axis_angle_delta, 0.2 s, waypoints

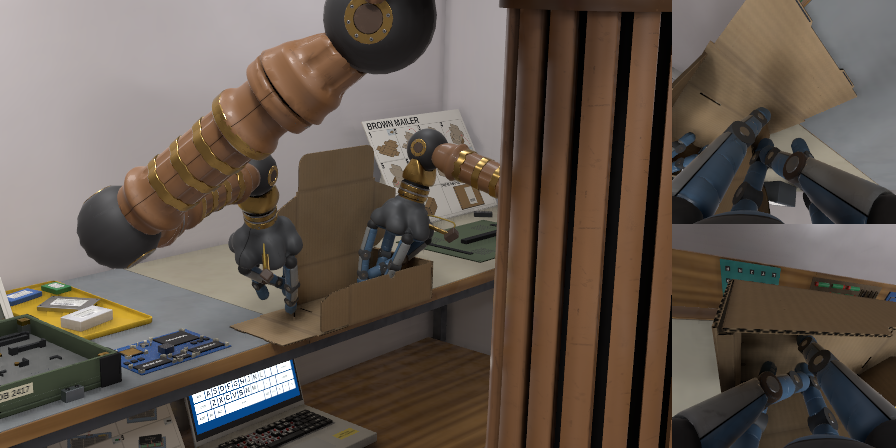R 725 -230 830, 12 28 -95, 35 89 30, 0, tips 0 28 159, 31 5 190, -1 36 190, -31 3 190. L 702 32 851, 31 -31 -90, -23 89 -39, 0, tips 0 -27 162, 32 -5 190, -2 -36 191, -32 -4 190. Base. Camera -886 924 1412, 82 -53 -23, -54 -84 1

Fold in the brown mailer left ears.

right position: -0.1 0.2 -1.5; rotation: -0.59 0.65 -0.48 0.7; thumb: 0.0 -0.4 0.3; index: 1.4 0.0 0.2; middle: 0.0 0.1 0.0; ring: -2.0 -1.1 0.1
left position: -0.9 -3.8 0.2; rotation: 0.42 0.30 0.86 10.5; thumb: 0.0 -0.4 -0.3; index: 0.0 0.0 0.0; middle: 0.1 0.2 -0.1; ring: 0.0 0.0 0.0
base: 0.0 0.0 0.0
